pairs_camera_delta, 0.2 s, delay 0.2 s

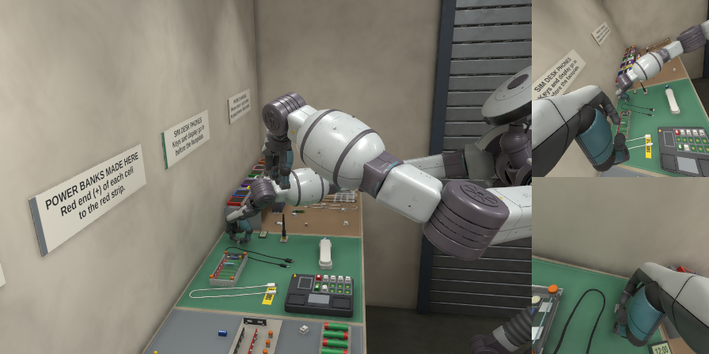R -105 258 1687, 5 95 31, -79 -15 59, 0, tips 24 42 134, 27 70 136, 9 55 79. L 38 27 1167, 4 95 31, 31 28 -91, 10, tips 24 -37 133, 26 -80 136, 9 -55 93. Base. Camera 773, -4 -95 -31

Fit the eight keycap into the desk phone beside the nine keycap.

R: position x=+17 y=-30 z=-31 rotation rx=-0.4 ry=-10.4 rz=-3.3 grip=-1 thumb thumb_x=+1 thumb_y=+6 thumb_z=-2 index index_x=+0 index_y=-5 index_z=-2 middle middle_x=+0 middle_y=+0 middle_z=+0 | L: position x=+0 y=+0 z=+0 thumb thumb_x=+0 thumb_y=+0 thumb_z=+0 index index_x=+0 index_y=+0 index_z=+0 middle middle_x=+0 middle_y=+0 middle_z=+0 | base forward=+0 left=+0 turn_left=+0.0
